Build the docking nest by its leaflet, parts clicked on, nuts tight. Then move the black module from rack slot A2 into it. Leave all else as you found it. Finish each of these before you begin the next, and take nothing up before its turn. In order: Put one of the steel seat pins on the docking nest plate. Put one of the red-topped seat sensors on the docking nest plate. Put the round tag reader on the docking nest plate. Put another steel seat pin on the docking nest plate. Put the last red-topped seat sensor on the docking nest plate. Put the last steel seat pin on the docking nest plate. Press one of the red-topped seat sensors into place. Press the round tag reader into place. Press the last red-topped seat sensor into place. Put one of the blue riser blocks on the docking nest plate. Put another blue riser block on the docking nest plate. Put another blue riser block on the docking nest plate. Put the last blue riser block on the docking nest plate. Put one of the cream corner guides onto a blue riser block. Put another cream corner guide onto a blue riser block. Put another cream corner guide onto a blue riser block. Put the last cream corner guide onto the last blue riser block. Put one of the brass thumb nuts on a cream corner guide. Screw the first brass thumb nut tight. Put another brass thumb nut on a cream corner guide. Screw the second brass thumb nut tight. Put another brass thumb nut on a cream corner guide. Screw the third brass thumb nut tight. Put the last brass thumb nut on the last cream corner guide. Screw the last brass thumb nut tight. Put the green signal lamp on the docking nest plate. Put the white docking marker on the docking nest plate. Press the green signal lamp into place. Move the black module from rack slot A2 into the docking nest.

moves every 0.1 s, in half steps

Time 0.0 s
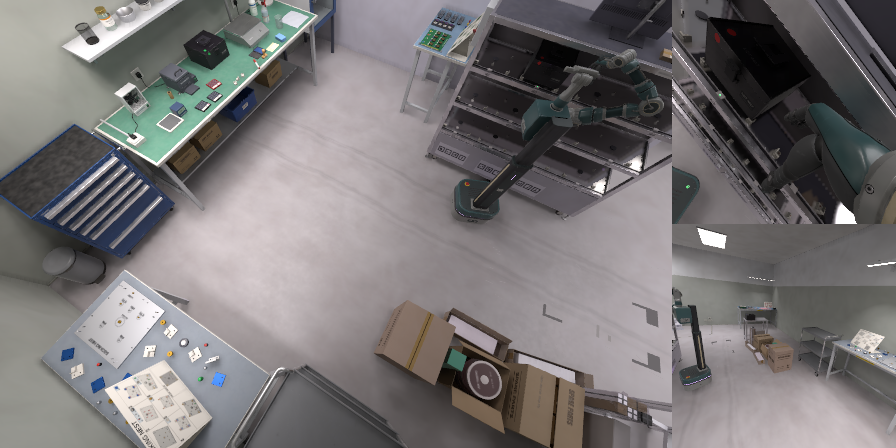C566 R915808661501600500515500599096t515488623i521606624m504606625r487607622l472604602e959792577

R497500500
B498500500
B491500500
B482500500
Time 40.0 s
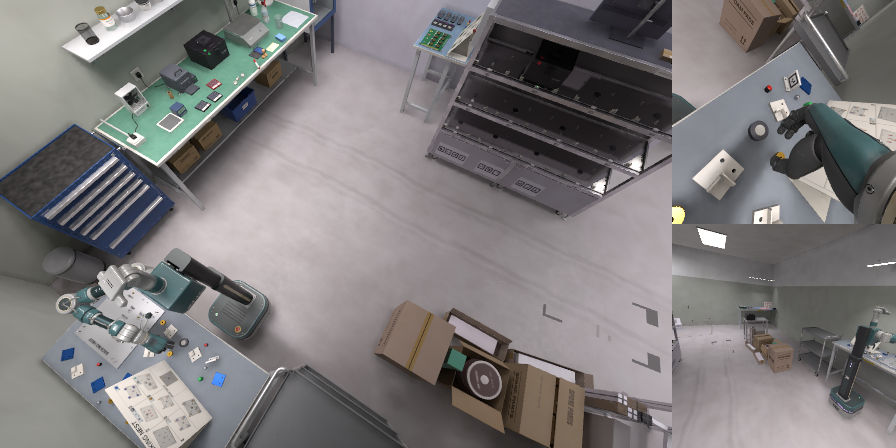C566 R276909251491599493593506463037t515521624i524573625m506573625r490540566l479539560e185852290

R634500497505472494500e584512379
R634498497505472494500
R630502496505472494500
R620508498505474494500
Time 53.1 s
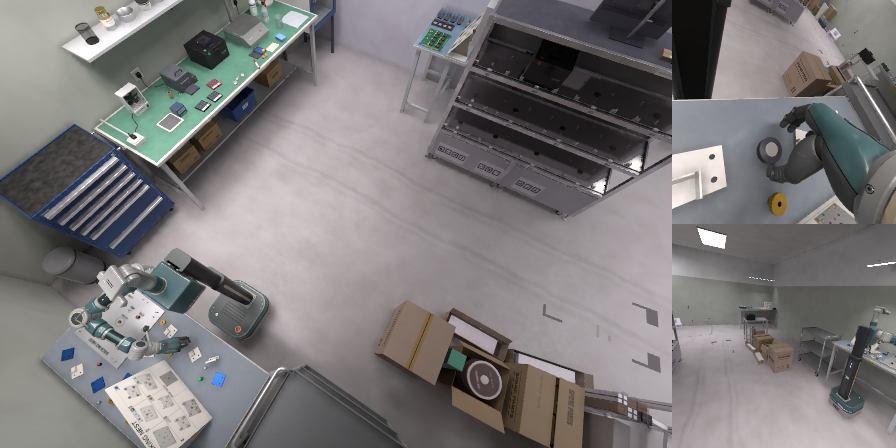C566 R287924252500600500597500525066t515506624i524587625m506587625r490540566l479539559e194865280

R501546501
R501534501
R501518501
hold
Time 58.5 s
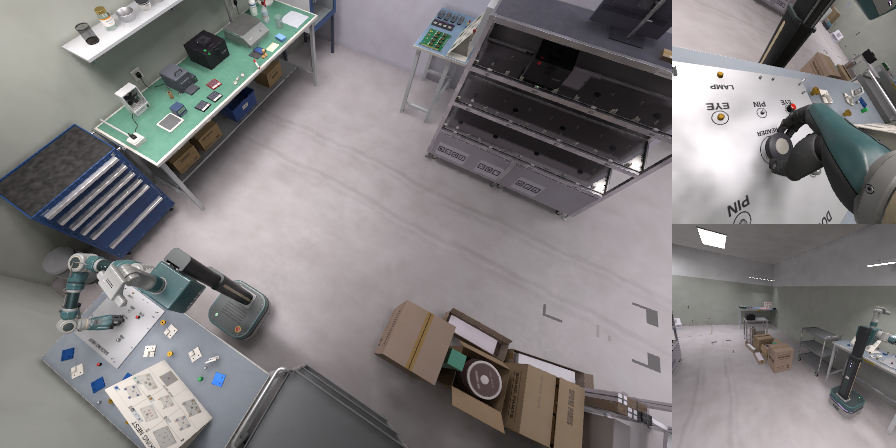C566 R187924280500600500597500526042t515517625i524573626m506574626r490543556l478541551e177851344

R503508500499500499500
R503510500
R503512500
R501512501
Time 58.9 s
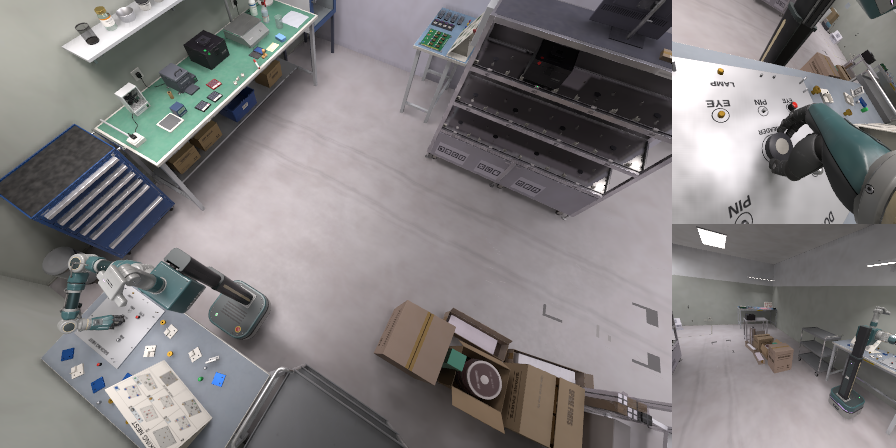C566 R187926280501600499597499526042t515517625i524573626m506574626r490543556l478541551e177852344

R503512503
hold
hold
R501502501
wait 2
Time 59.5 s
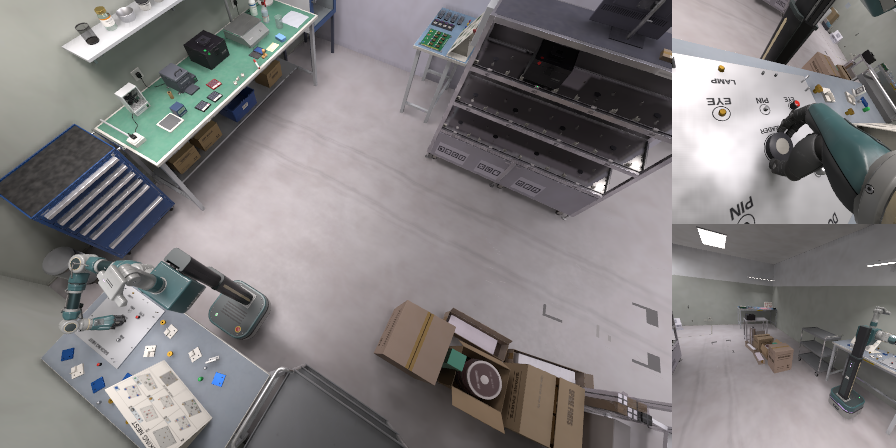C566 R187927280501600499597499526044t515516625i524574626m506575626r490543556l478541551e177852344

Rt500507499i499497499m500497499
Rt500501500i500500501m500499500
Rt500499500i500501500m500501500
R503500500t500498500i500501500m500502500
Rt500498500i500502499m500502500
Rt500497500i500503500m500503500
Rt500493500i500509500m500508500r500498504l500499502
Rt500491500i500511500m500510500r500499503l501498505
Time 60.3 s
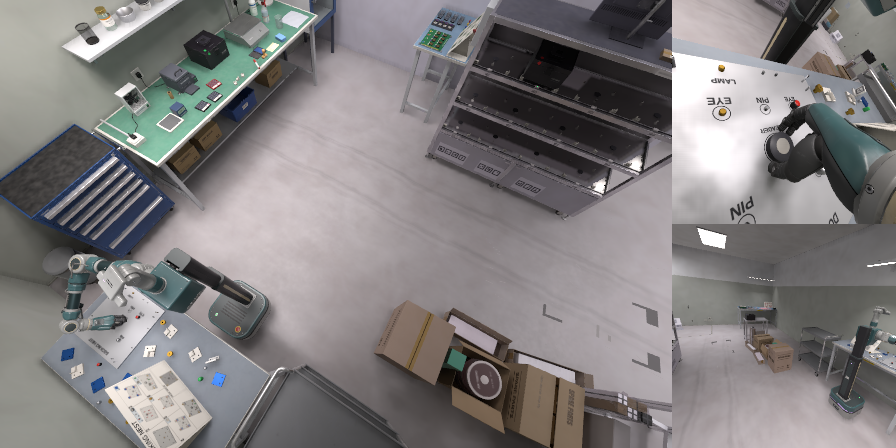C566 R187928280501600499597499526052t515512625i524579626m506580626r490543557l478541552e177852344

Rt500494500r500498507l500499504
Rr500500504
Rr500500504l500500502
Rr500500502
Rr500500502
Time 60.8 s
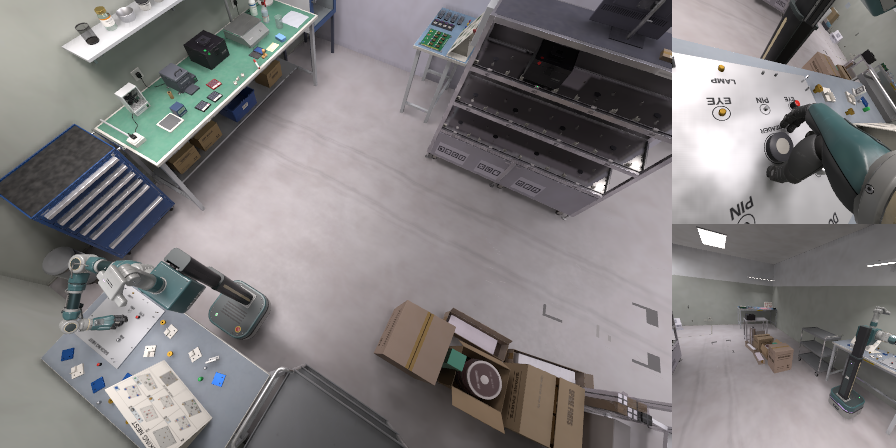C566 R187928280501600499597499526066t515506625i524587625m506587625r490541564l478540557e177852344

Rr500500502l501500502
R501486501
R501464501r500499501
R503442494500504500500r500499501l500500501
R503432481500510500500l500499501
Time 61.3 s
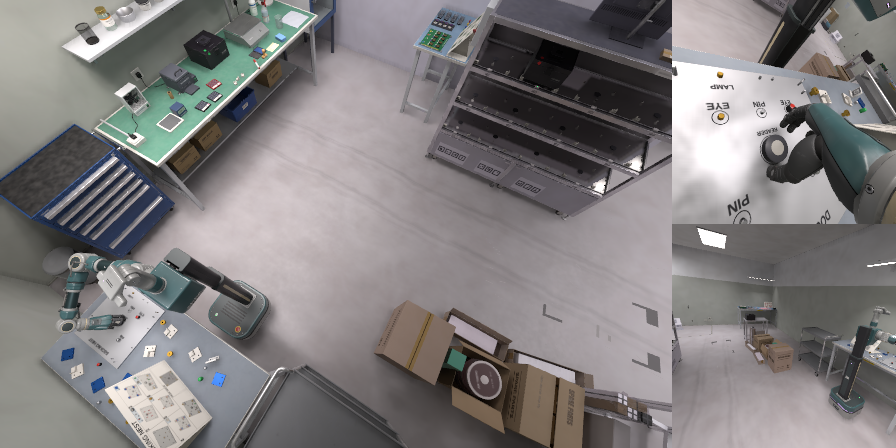C566 R187923280501600499597499525066t515506625i524587625m506587625r490541566l479540559e177851345

R502440462497524500500
R501456448497544500500
R499470435496560499500
R500474428496564499500e498492493
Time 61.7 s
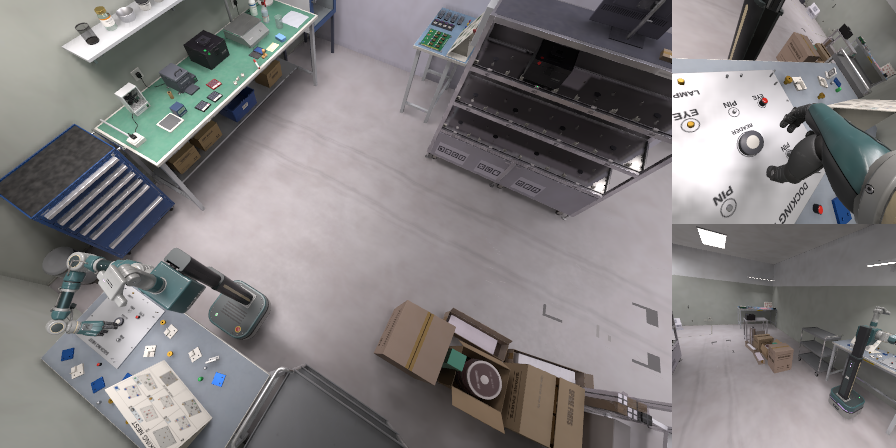C566 R187912269500600497600500498066t515506625i524587625m506587625r490540566l478539560e177850345

R502474423496564499500e498490493
R502472423494564497500
R502472423494566497500
R500472425494566497500
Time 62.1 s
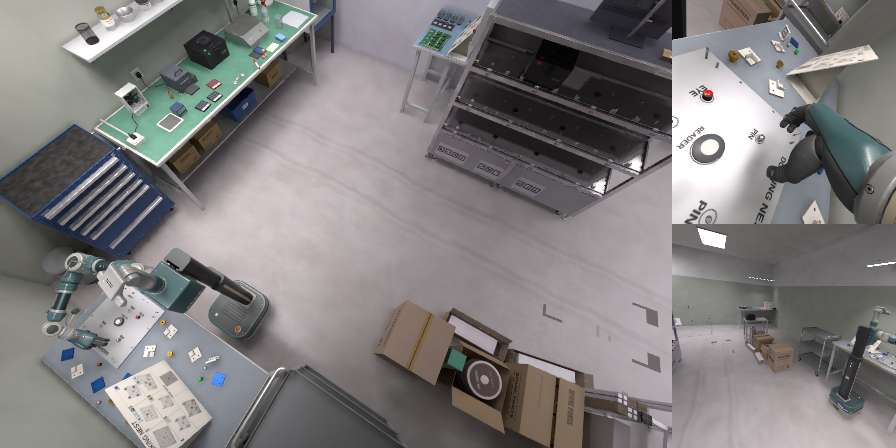C566 R186907254500600495589497454066t515506625i524587625m506587625r490540566l478539560e176848343

R503472428494564497500
R506472430493564496500
R513470434493564496500
R518468438493564496500
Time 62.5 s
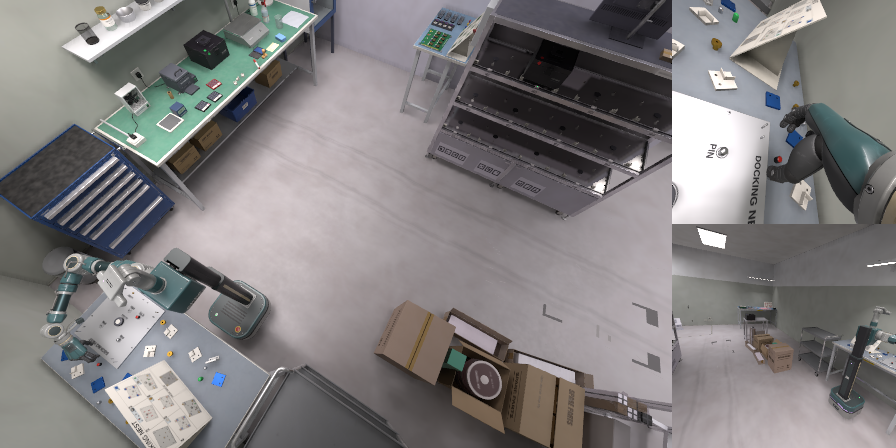C566 R186901239500600491560493420066t515506625i524587625m506587625r490540566l478539560e176847341

R521472441494564495500e497482489
R518484441494564495500
R515496444493564496500
R513508450491564495500
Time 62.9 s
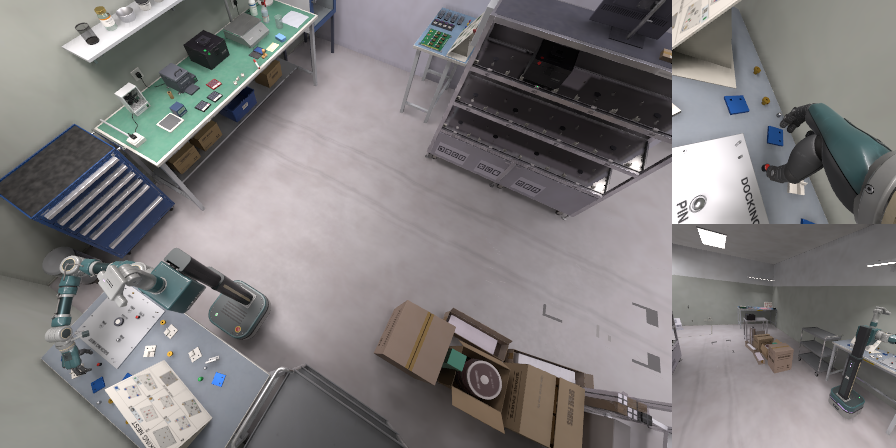C566 R189898227499599488519488403066t515506625i524587625m506587625r490540566l478539560e175845337

R509514454491564495500
R509518454491564495500
R509520449490564493500
R508522446491564492500
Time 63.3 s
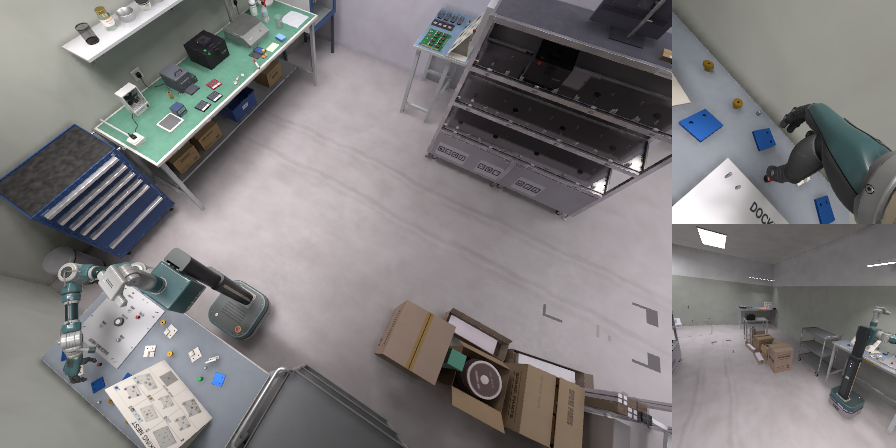C566 R190901217497598482475482405066t515506625i524587625m506587625r490540566l478539560e175847328

R506522446492564490500
R507522447494564489500
R506522449494564489500
R506522449495564488500e525524409
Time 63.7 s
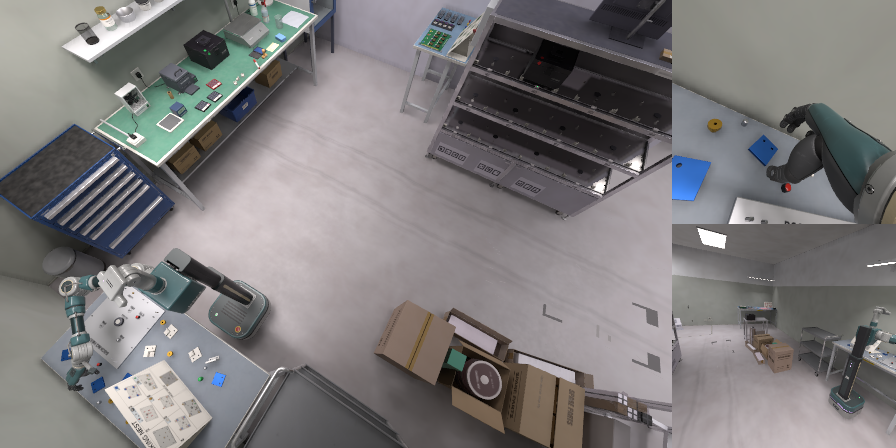C566 R191905206497598479435482426066t515506625i524587625m506587625r490540566l478539560e178854311

R506522449496564486500e532518405
R506520446496564486500
R506522449498564485500
R506520452498562485500
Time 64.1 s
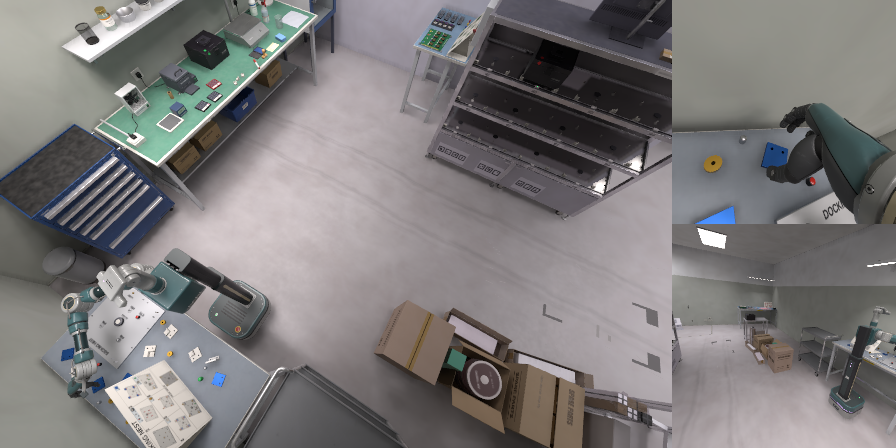C566 R191910195498597477408489462066t515506625i524587625m506587625r490540566l478539560e185859293

R505518461498558485500
R504512471498554485500
R503516479498540487500
R504526477
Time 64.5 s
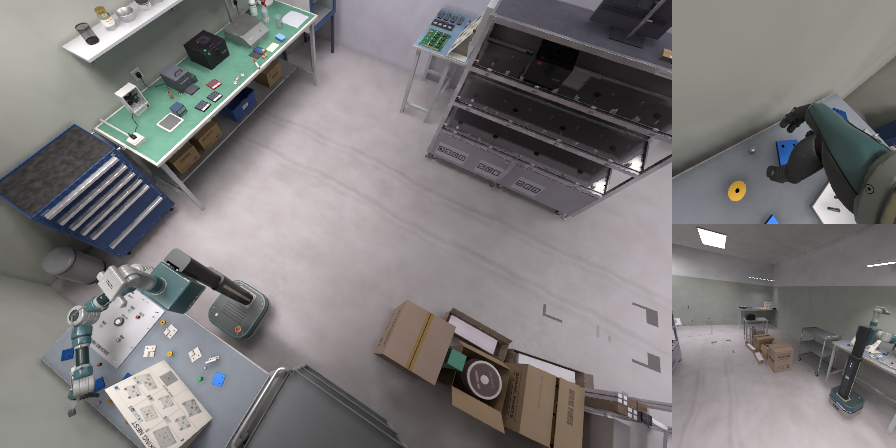C566 R191913188500597476400500498066t515506625i524587625m506587625r490540566l478539560e194863280

R503528481e520506475
R502514489
hold
R503498503500500500500
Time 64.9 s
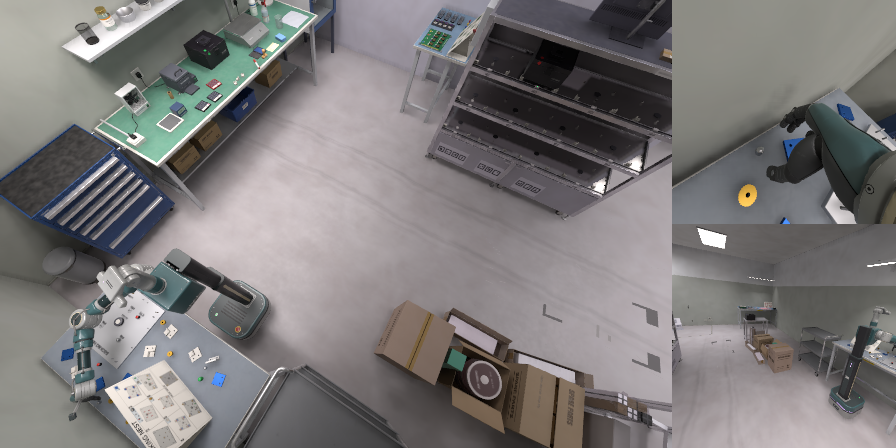C566 R191917185500597476400500500066t515506625i524587625m506587625r490540566l478539560e196863277

R503498503
R503502500t500502500i500497500m500497500
R504512490t500508500i500492500m500492500
R506526481t500511500i500488500m500488500
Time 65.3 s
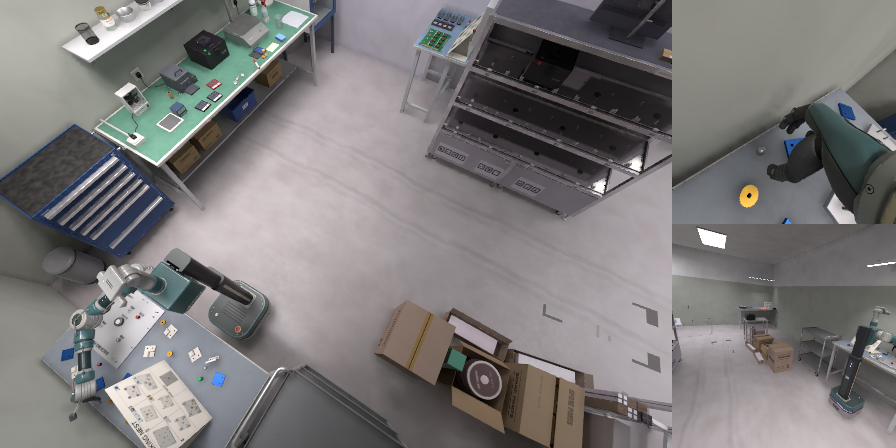C566 R191918184500597476400500500056t515511625i524582625m506582626r490540566l478539560e196864277

R506538476t500511500i500488500m500488500
R507546474t500510500i500495500m500495500
R505544480t500503500i500496500m500496500
R505538488t500503500
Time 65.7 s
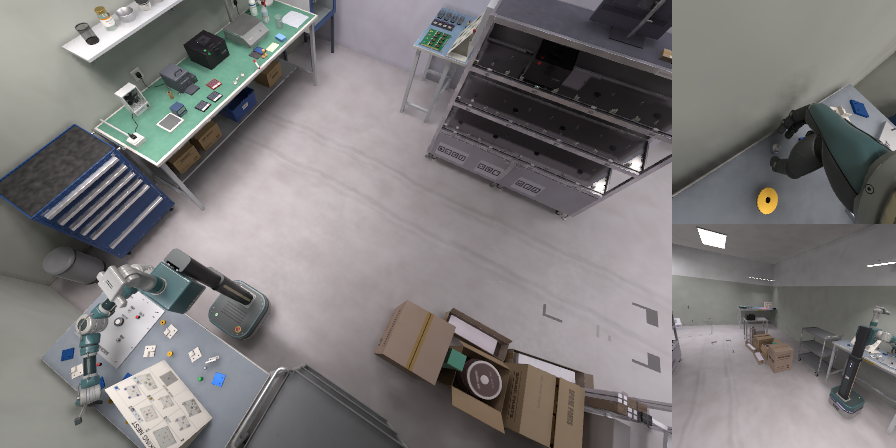C566 R192927179500597476400500500038t515520625i524573625m506573626r490540566l478539560e202868272

R503530497t500502499i499497499m500497499
R503524500t501507498i499495499m500495498r500500498l501501498
Rt500501500i500499500m500499500r501500500l501500500
Ri500501501m500501501r500500501
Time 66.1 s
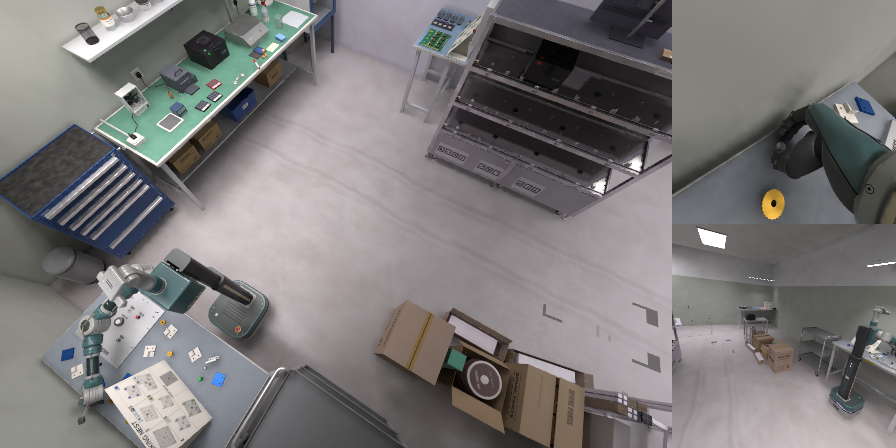C566 R192931179500597476400500500031t515524624i524570625m506569624r490540566l479539559e204870271

R504502501r500500501l500500501
Ri500501500m500503501
hold
Rt500506500i500494500m500497501
Ri500495500
Ri500495500
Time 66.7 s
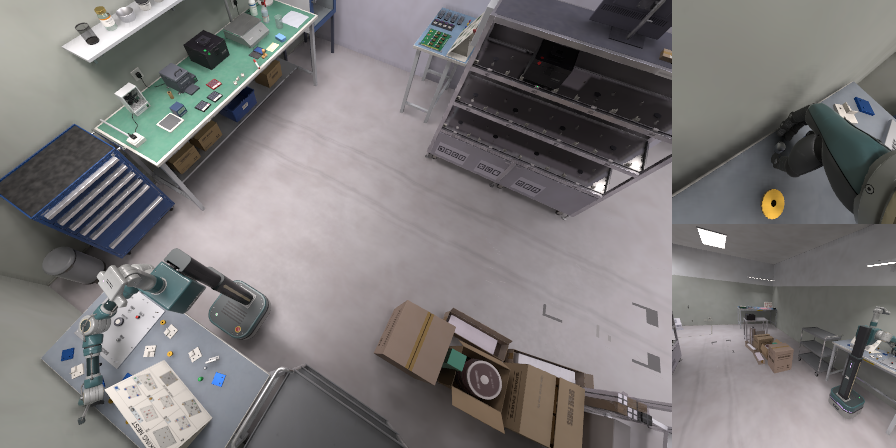C566 R192931179500597476400500500026t515527624i524567626m506569625r490540566l479539559e204870271

Rt500505500i500494500m500496500
Rt500504500m500495500
Rt500504500i500494500
Rt500505500i500494500m500495500
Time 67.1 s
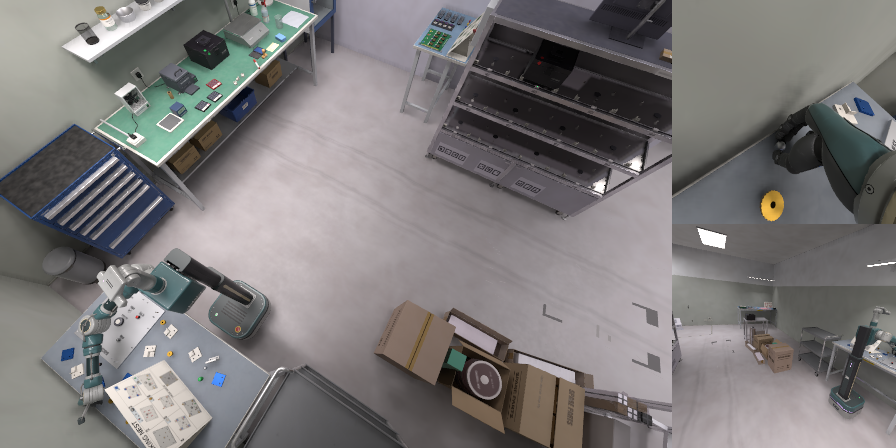C566 R191931179500597476400500500019t515531624i524562626m506567625r490540566l479539559e204870271

Ri500494500m500495500
Rt500505500i500494500m500495500
Rt500499500i500499500m500494500
hold
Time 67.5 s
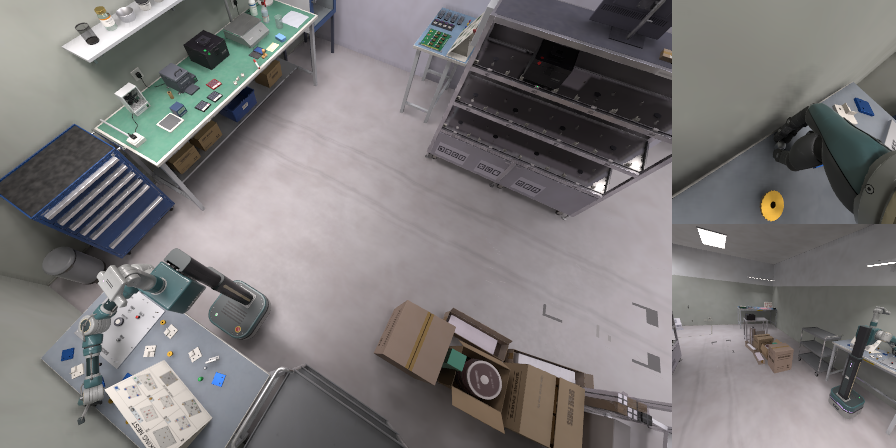C566 R191931179499597476400499500012t515533625i524557627m506564626r490540566l479539559e204870271

Ri499500499m500494500
Rm500493499
hold
Rm500493499
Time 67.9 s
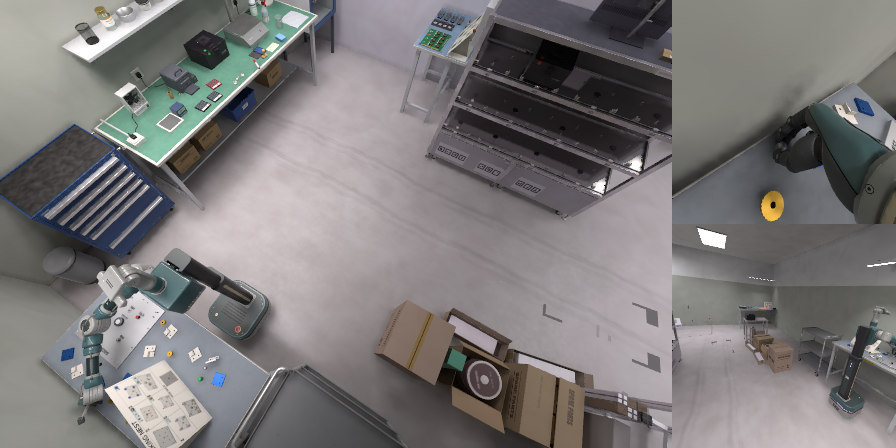C566 R191931179500597476400499500012t515532625i523557626m507560626r490540566l479539559e204870271

Rt500502500i500499500m499499500
Rt501507498i500497499m499497499r500500499
Rt501512497i499495499m499495498r500500497l500500498
Rt501513496i499494498m500493497
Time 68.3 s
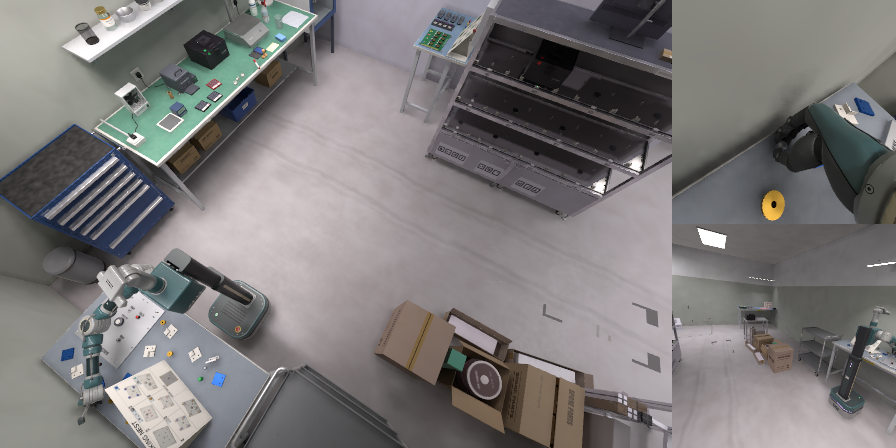C566 R192931178500597476400500500009t515534624i524556626m506560626r490540565l479539559e204870271

Rt501511497r500500497l501500497
Ri499493497r500500497
Ri499494498r500500497l501501497
Rr500500497
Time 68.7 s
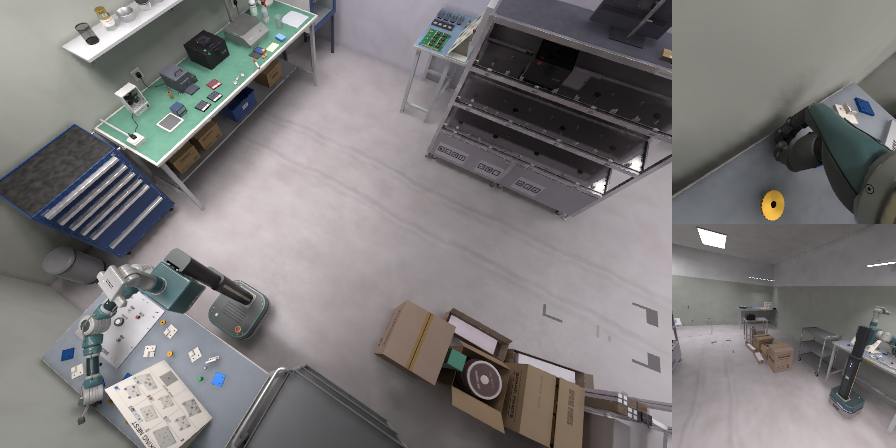C566 R192931179500597476400500500008t515535624i524555625m507560625r490540562l479539556e204870271

hold
Rr500501497l500500498
R506498503
R506476503
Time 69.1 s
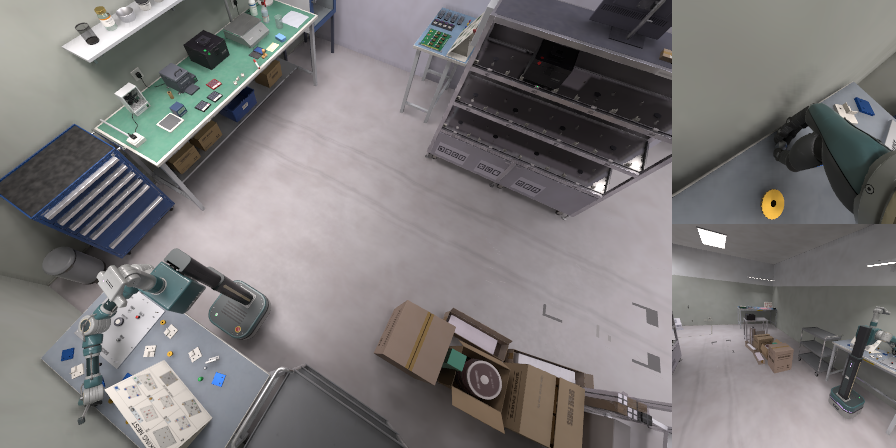C566 R192931179500597476400500500008t515535624i524555625m507559625r490541558l479540553e204870271

R504448501m499492497r499501498l500501498e487474502
R502424504500494500500t501509497i499496498m499493497e478462507
R498418511500486500500t500508498i499497499m499494498e467460519
R492424527500468500500m500495498r500502499l500501500e447464547
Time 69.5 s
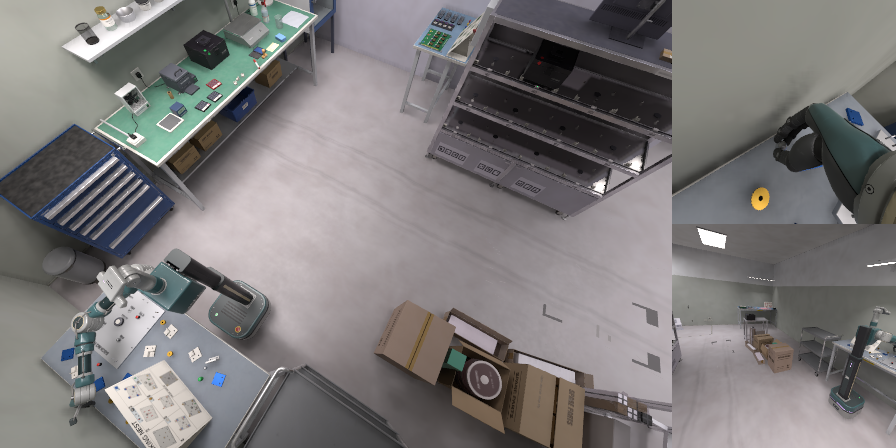C566 R192918179501597476400500495008t515534624i524555625m506559625r490542556l478541551e199864274

R484440548500450500500e429470579
R473464578500442500500r500501500
R466482604500444500500t500510497i499496499m500494498
R464494618500446500500t501511496i499495498m499494497
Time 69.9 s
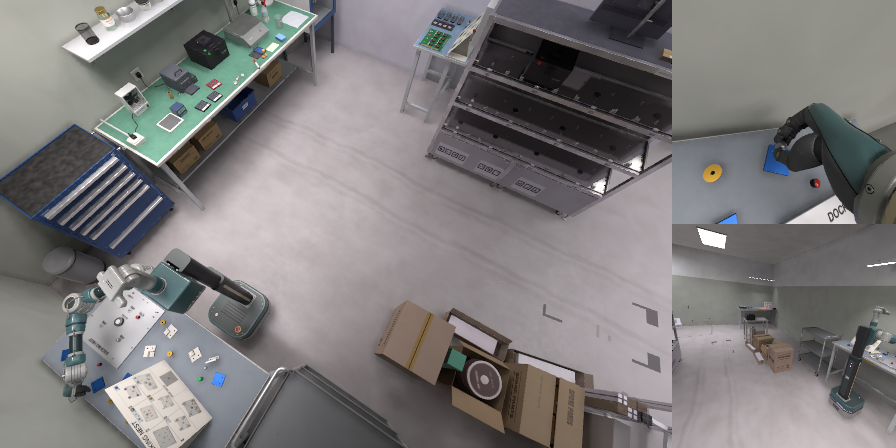C566 R187910194509597478408500460008t515534625i524555625m507559625r490543556l478542551e184859295

R465498619500446497500t501512496m499493497
R464500618500448497500l500500499
R462500617501448499500e477470649
R462500617500448500500
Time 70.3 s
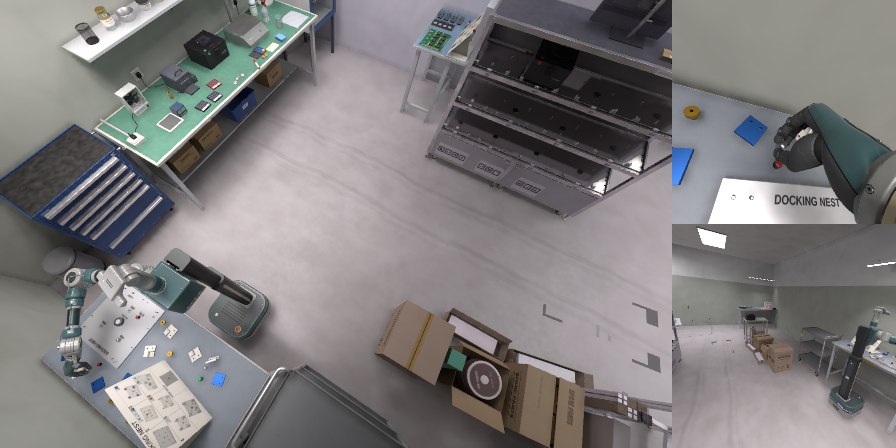C566 R179910221517597484432500427007t515535624i524554625m506559625r490543556l478542551e176856325

R462498617500448500500
R464498618499448499500
R462500617500448497500
R462502617501448499500
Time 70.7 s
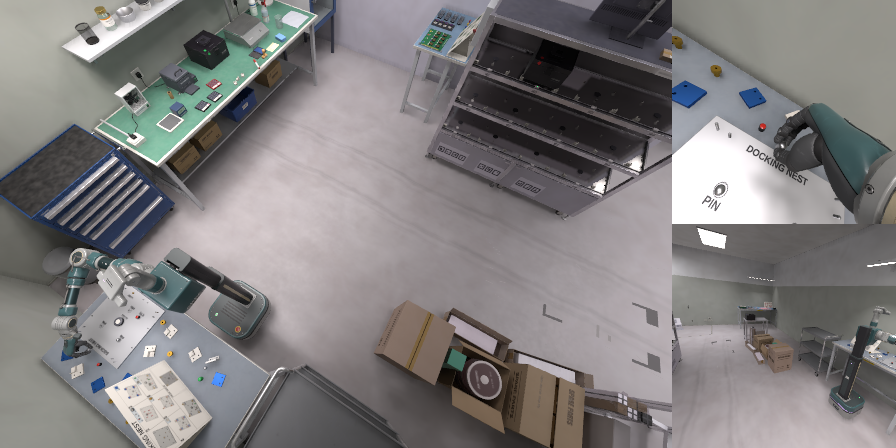C566 R173910242522597490458500409007t515535624i524554625m506559625r490543556l478542551e178850350

R461500615500448500500
R462502617500448500500
R464510612501446499500
R472530591500446497500
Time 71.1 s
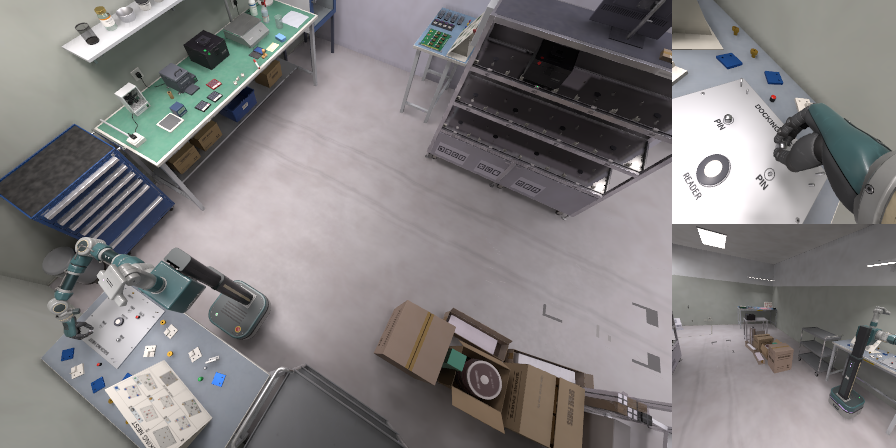C566 R164911268523597500498500400007t515535624i524554625m506559625r490543556l478542551e182846364

R479548565499448499500
R491562534500458500500t500511497r500500499
R499558513501468499500
R504538501501482499500t500509497m500494497
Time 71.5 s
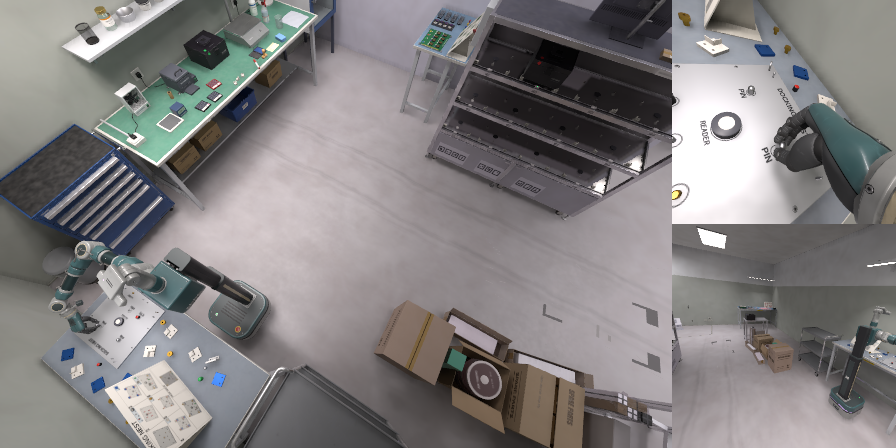C566 R162923274524597506525500403007t515535624i524554625m506559625r490543556l478542550e181849360

Rt499507498i499497499m500495498
hold
Rl501500501
Rt500508498r500500501
hold
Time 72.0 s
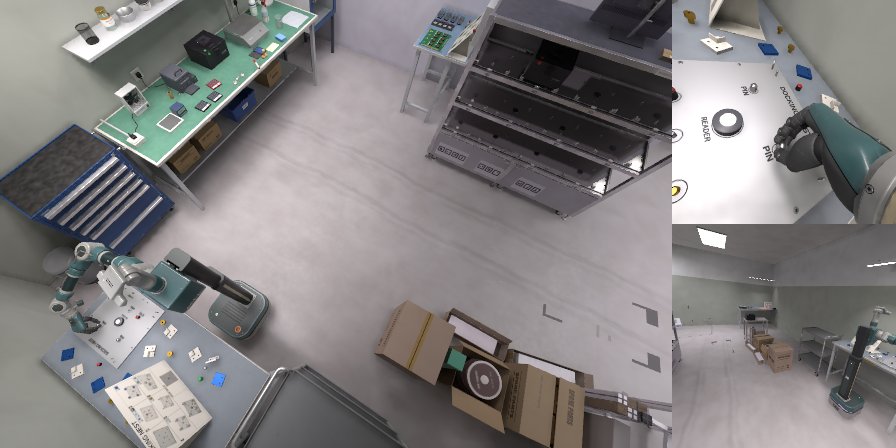C566 R162923274524597506526500403008t514534624i524554625m506559625r490543556l478542551e181850359

hold
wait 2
R504500498499500501500
hold
R506502500499500501500
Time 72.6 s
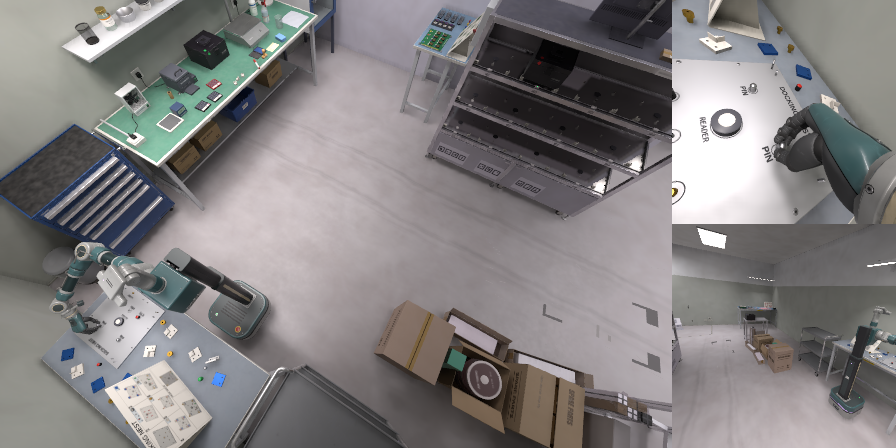C566 R162924274523597506526499403008t514534624i524554625m506559625r490543557l478542551e181850359

R504504501
R504510501
R503512500
R503514500
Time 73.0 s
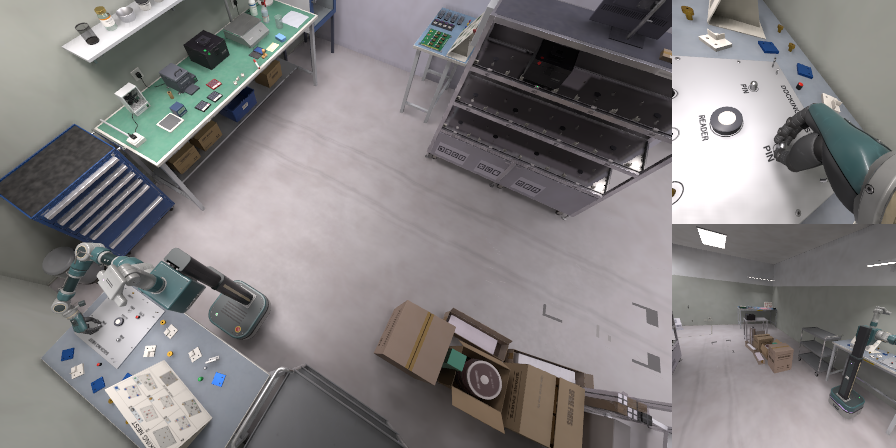C566 R163925274523597505526499403008t514534624i524554625m506559625r490543557l478542551e181850359

R503514500
hold
R504502501
hold
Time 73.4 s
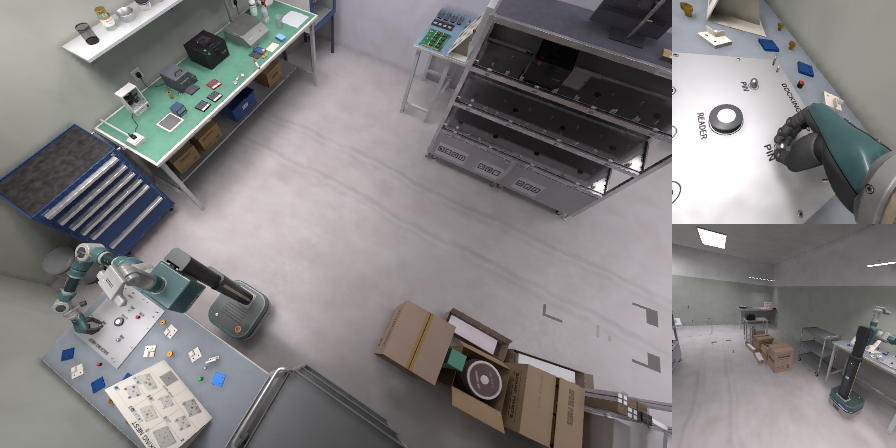C566 R163927274523597505526499403008t514534625i524554625m506559625r490543557l478542551e180851358

hold
Rt500504499i500499500m500497499
Rt501500500i500499500m500499500
Rt500499500i500501500m500501500
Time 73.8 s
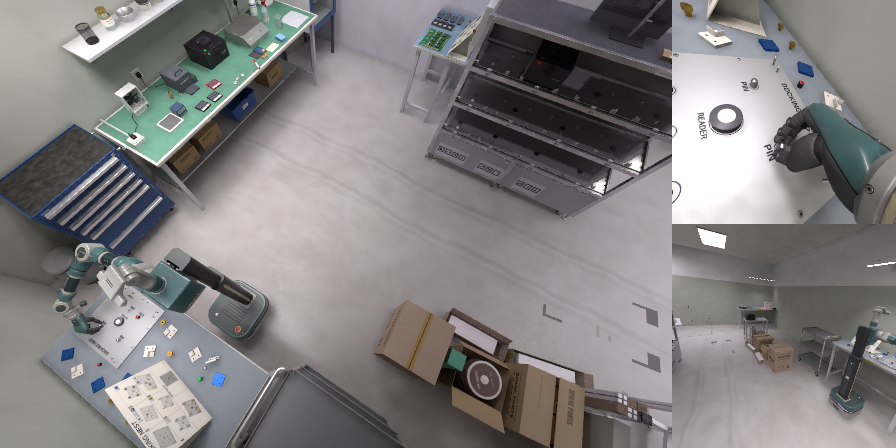C566 R163927274523597505526499403009t515533625i524554625m506559625r490543557l478542551e180851358

Rt500499500i500502500m500502500
Rt500498500i500503500m500503500
Rt500497500i500503500m500504501
Rt500493500i500511500m500510501r500499502l500499501
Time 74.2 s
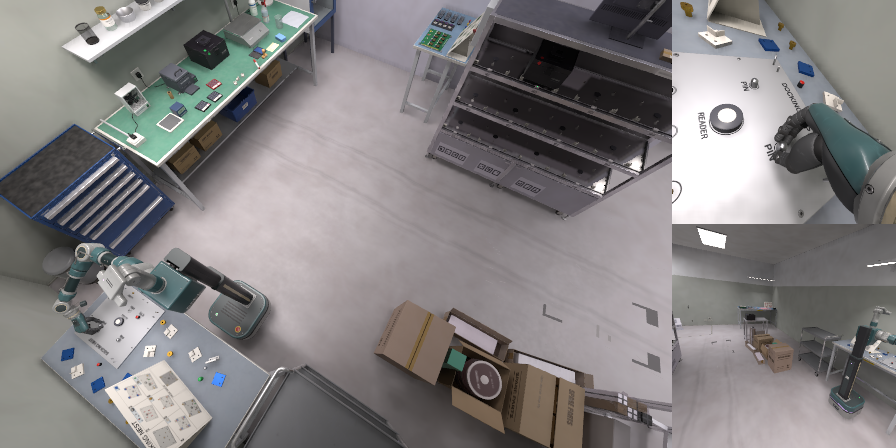C566 R163927274523597505526499403014t514530625i524558625m506561625r490543557l478542551e180851358

Rt500490499i500515500m500517500r500500504l501497503
Rm500518500r500499504l501498505
Rm501514500l500499503
Rr500497504l500500502
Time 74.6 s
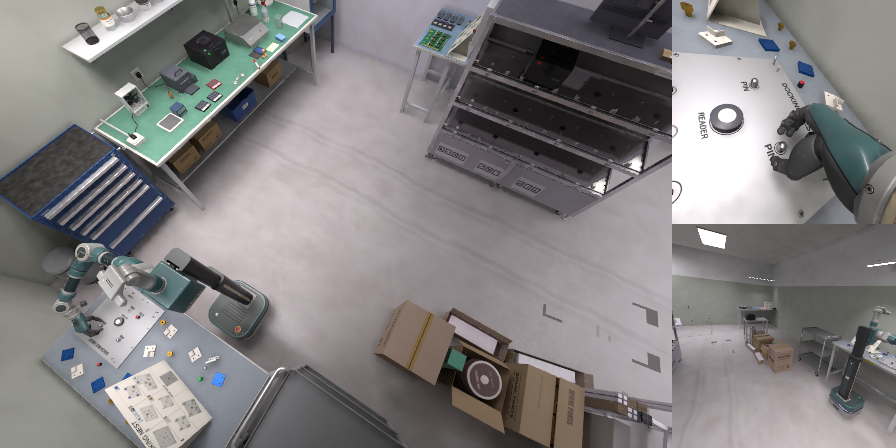C566 R163928274523597505526499403039t514521624i524572625m506579624r490541561l479539556e180851358

Rr500499504l500500502
Rm500500501r500499503
R503498500m500498501r500500502l500500502
R503484500m500497501l500500502
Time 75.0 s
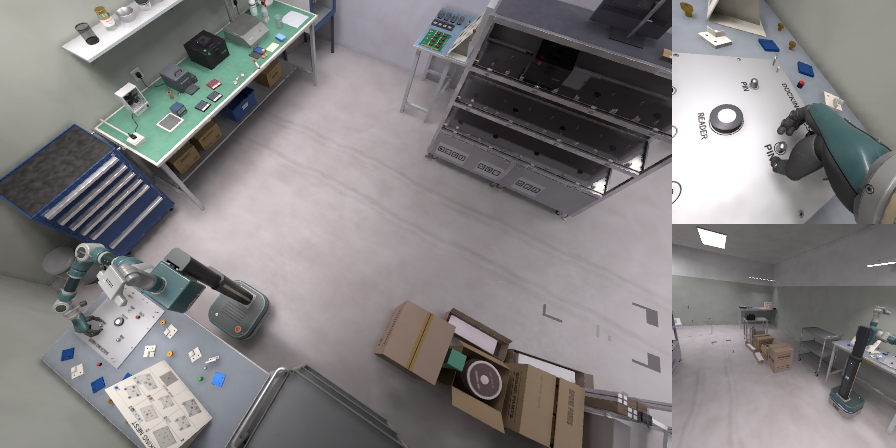C566 R163927274523597505526499403041t514521624i524572625m507580625r490540565l478539558e180851358

R501460501m500496501r500500501
R504434493500500503500m500495500
R510414477499500507500m500495500
R520422448498500511500
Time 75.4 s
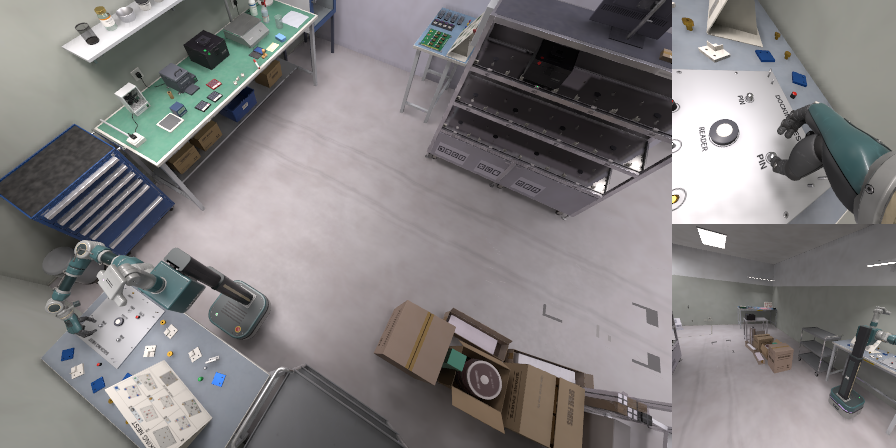C566 R163916272521598505526500403038t514521624i524572625m507574626r490540566l478539559e181848360

R530448416496500513500e485500463
R537478393496500513500
R538492383496500513500
R540498383498500511500
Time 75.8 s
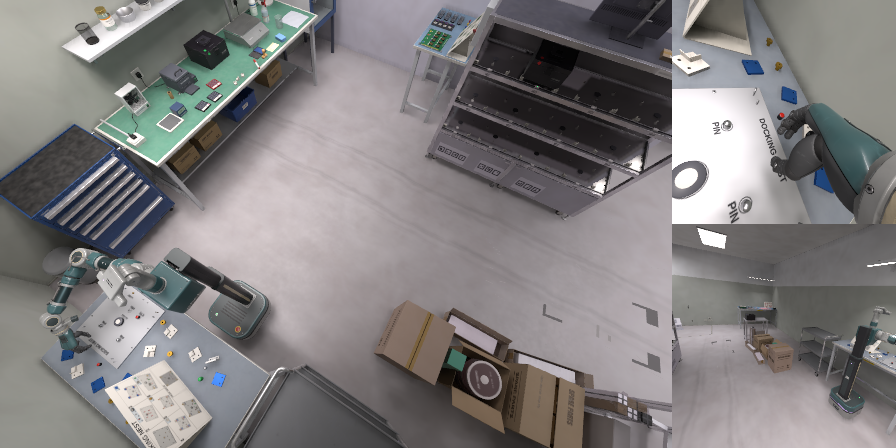C566 R169910249511599503526500403037t514521624i524572625m507573626r490540566l478539559e178849350

R539498385495500512500
R539500390495500512500
R536508398496500513500e495506412
R528522421498500511500e500510428
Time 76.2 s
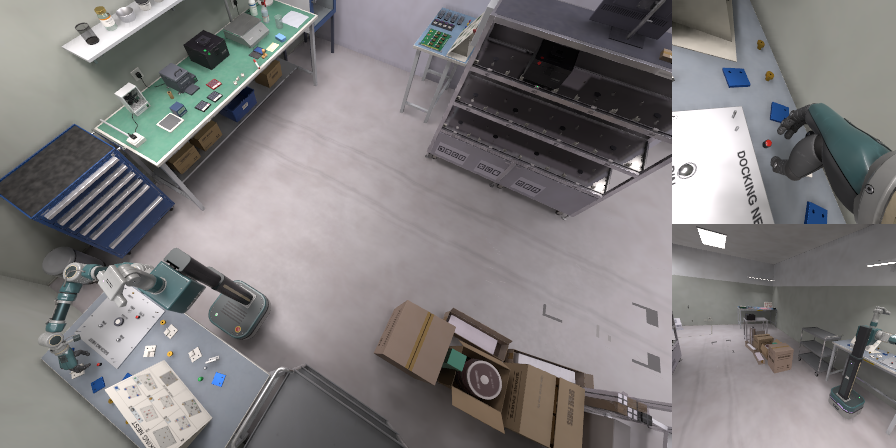C566 R176911227503600501526500403037t514521624i524572625m507573626r490540566l478539559e175852331

R519536452496500510500e502512456
R510536482
R504518498
R501502501499500501500
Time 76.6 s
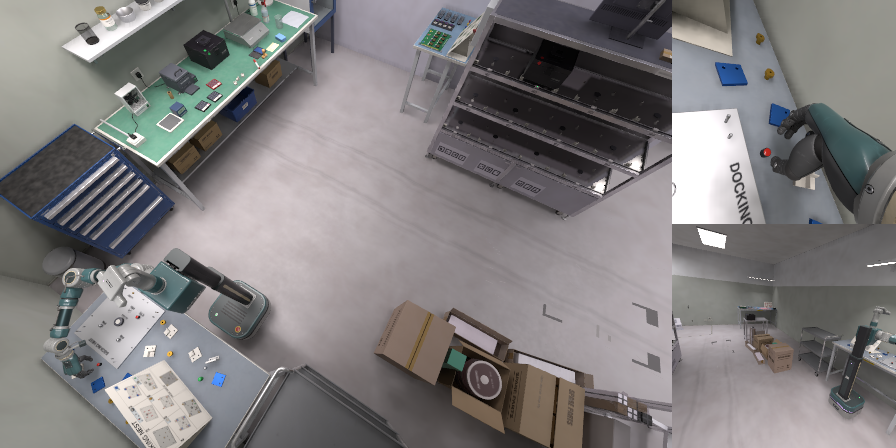C566 R177917223500600500526500403037t514521624i524572625m507573626r490540566l478539559e176854325

hold
hold
R501522501
R500544503
